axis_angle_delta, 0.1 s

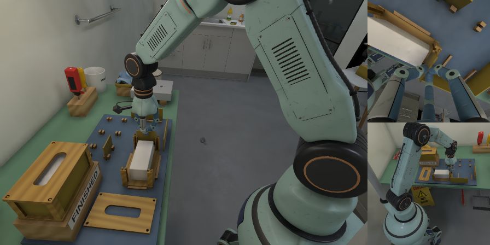R 482 35 119, -2 -1 -100, 59 -81 -1, 0, tips 0 -9 146, 5 4 145, -5 4 145. Base. Camera 63 403 572, 46 -66 -59, -78 -61 8

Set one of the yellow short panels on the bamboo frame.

position: 0.0 0.0 -1.5; rotation: -0.03 -1.00 -0.01 0.1; gripper: 3.4; thumb: 0.0 2.7 -1.8; index: -3.1 -2.0 -3.1; middle: 2.9 -1.8 -2.9
